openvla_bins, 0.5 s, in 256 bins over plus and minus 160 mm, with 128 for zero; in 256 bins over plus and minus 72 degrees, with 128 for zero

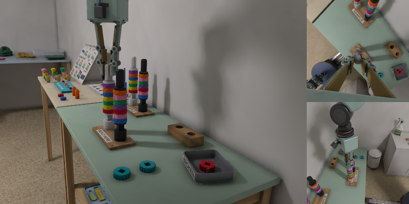R -160 -119 893, -4 96 27, 94 12 -32, 25. Camera 377, 3 -96 -27

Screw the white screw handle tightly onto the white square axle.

128 128 128 126 178 142 0
